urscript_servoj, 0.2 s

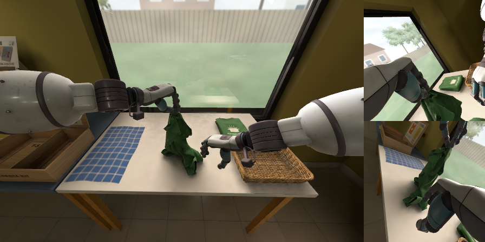R joints -23 127 33 133 47 -23 59, 582 -139 127, 6 7 -100, 72 69 9, 60, tips 21 18 153, 30 98 155, 6 98 154. L joints 132 57 -101 126 39 -26 61, 699 27 322, 40 -41 -82, -58 58 -57, 0, tips 17 -46 153, 29 -61 154, 5 -64 155. Torso joints 412. Base. Head 0 35. Camera 232 0 581, 82 0 -57, 0 -100 0
servoj([-0.3962, 2.2105, 0.5724, 2.3248, 0.8235, -0.4095, 1.0377]) # right
rq_move(127) # right
set_thumb([0.021, 0.018, 0.153]) # right
set_index([0.030, 0.098, 0.155]) # right
set_middle([0.006, 0.098, 0.154]) # right
servoj([2.3023, 0.9984, -1.7686, 2.1990, 0.6780, -0.4504, 1.0675]) # left
rq_move(255) # left
set_thumb([0.017, -0.046, 0.153]) # left
set_index([0.029, -0.061, 0.154]) # left
set_middle([0.005, -0.064, 0.155]) # left
set_torso([0.412])
set_base([0.000, 0.000, 0.0000])
set_head([-0.0002, 0.6093])

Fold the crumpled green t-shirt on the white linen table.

servoj([-0.3905, 2.2099, 0.5708, 2.3268, 0.8270, -0.4094, 1.0359]) # right
rq_move(126) # right
set_thumb([0.021, 0.017, 0.153]) # right
set_middle([0.006, 0.099, 0.154]) # right
servoj([2.3065, 0.9989, -1.7706, 2.2013, 0.6719, -0.4523, 1.0738]) # left
set_thumb([0.024, -0.074, 0.142]) # left
set_index([0.029, -0.045, 0.147]) # left
set_middle([0.006, -0.053, 0.149]) # left
set_torso([0.411])
set_base([0.000, 0.000, 0.0001])
